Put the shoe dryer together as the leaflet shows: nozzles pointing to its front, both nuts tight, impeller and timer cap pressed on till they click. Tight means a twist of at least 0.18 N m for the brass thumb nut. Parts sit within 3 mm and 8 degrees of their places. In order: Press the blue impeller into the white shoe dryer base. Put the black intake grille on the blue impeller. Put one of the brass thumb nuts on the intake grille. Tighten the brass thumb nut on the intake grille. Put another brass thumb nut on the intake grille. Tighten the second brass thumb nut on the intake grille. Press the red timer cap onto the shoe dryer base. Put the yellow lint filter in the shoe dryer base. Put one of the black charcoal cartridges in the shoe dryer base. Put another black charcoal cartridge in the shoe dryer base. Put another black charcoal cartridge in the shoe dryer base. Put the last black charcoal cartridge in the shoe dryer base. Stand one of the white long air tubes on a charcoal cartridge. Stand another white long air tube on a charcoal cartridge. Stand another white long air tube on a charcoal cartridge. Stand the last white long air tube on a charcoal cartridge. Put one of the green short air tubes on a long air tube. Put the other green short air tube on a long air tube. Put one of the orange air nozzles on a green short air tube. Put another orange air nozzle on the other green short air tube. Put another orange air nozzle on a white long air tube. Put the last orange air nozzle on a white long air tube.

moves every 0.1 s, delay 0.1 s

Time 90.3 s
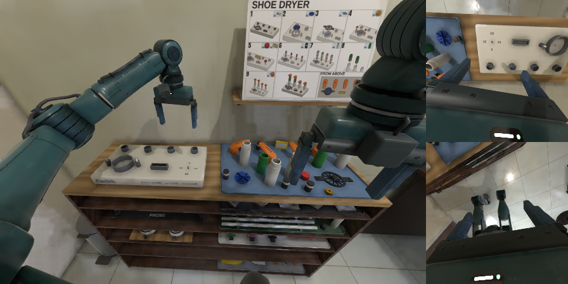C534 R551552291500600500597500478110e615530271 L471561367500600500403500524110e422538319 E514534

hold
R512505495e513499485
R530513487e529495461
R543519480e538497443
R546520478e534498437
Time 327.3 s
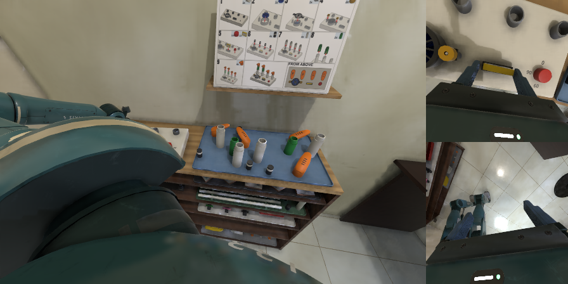C541 R608570202500600500566500425110e595538131 L421614376504592540600499494073e394526294 E549541

Le494530487
L501501500500500499500e495531488
Le498534489
Le499532489
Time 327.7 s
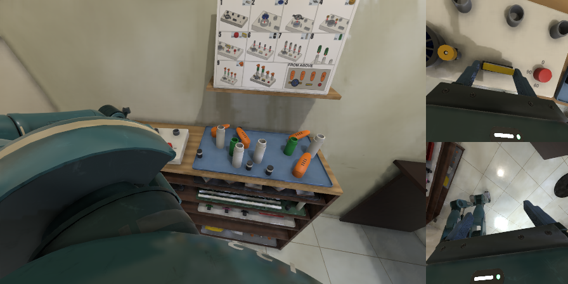C541 R608571202500600500566500425110e595538131 L422614376504591540600498494073e391539289 E549541

hold
hold
L500491498
L500482496e499498493
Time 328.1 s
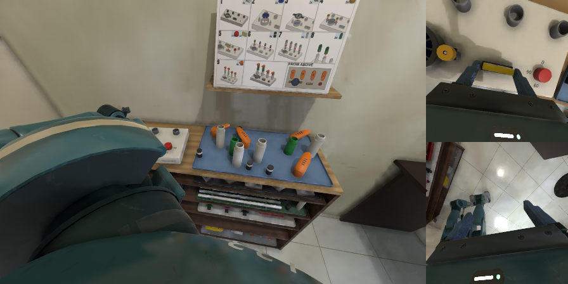C541 R608570202500600500566500425110e595538131 L421613376504591540600498494073e391546286 E549541

L503481494499500501500
L508484494499500501472
L520486493498500501500
L531487490497500500500
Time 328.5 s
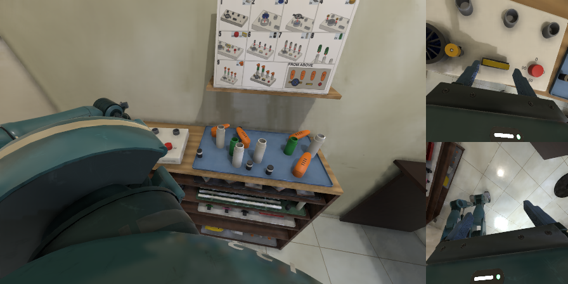C541 R608571202500600500566500425110e595538131 L424606374503592539600499494066e391544285 E549541

L543491487497500500500e502496515
L551494485497500500500e505500523
L554498485498501500500e506500527
L555501485e508499531
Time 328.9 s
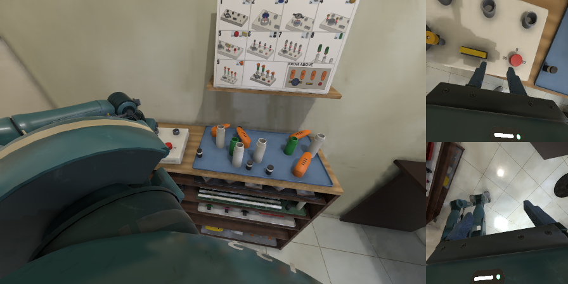C541 R608571202500600500566500425110e595538131 L442603368503594535600499494045e392543293 E549541

L554504484500501500500e511500535
L554503484500501500500e515501540
L554504485500502500500e519501544
L554504485
